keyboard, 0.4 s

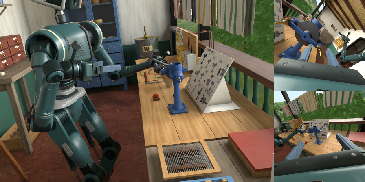R -131 204 909, 78 14 61, 62 -1 -79, 110. L 100 359 1362, 3 0 -100, -86 -51 -3, 48. Base. Camera 560, -4 33 94, 99 11 0

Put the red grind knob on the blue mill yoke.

L> a2 r11 w30
